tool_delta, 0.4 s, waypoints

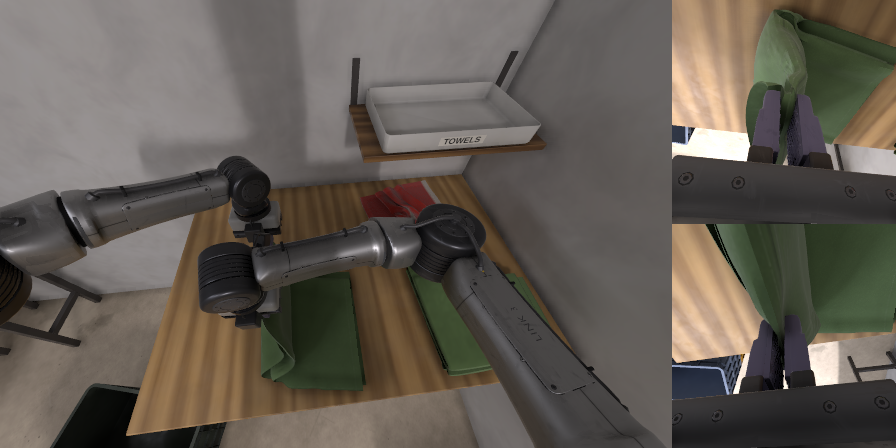R -144 472 156, -1 99 10, 99 0 11, 6. L -164 472 306, 1 99 -10, 99 0 10, 11. Base. Camera 666, 0 80 61, 100 0 0

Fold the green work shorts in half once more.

R497555532500500500499 L504556532500499499495 B500500500
